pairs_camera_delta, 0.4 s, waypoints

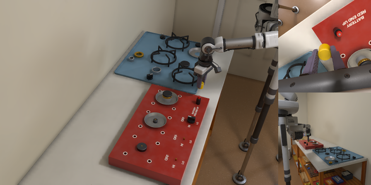R 313 -44 1708, -3 78 62, -63 47 -62, 29. Base. Camera 1164, 4 -78 -62

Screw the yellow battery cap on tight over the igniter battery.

position x=-10 y=+34 z=-36 rotation rx=-0.3 ry=-6.0 rz=-4.6 grip=-6 | base forward=+0 left=+0 turn_left=+0.0
